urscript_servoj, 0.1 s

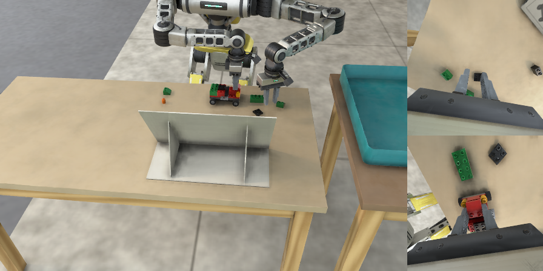R joints 83 -11 -92 88 -97 89 3, 310 142 81, 0 0 -100, 99 10 0, 30. L joints 95 65 -102 110 -90 82 77, 409 300 92, 0 0 -100, 54 -84 0, 26. Torso joints 298. Base. Camera 1622 380 948, -73 -21 -65, -26 97 -3
servoj([1.4486, -0.1945, -1.6041, 1.5308, -1.6901, 1.5564, 0.0529]) # right
rq_move(185) # right
servoj([1.6574, 1.1417, -1.7816, 1.9157, -1.5771, 1.4360, 1.3359]) # left
rq_move(194) # left
set_torso([0.298])
set_base([0.000, 0.000, 0.0000])

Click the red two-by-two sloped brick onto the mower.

servoj([1.4451, -0.1946, -1.6080, 1.5330, -1.6935, 1.5534, 0.0563]) # right
rq_move(254) # right
set_base([0.000, 0.000, 0.0001])
